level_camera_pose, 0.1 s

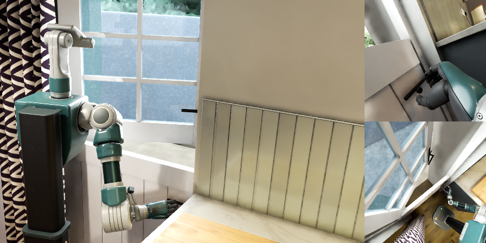R -22 874 1553, 44 33 84, 88 -34 -33, 41, tips 15 19 125, 21 75 125, 4 75 125, -13 75 122, -28 78 110. Camera 1689, 1 29 96, 100 -4 0
R495719638544533584588466467041t500500500i500500500m500500500r500500500l500500500

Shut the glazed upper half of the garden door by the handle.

R495714638544533584588466467041
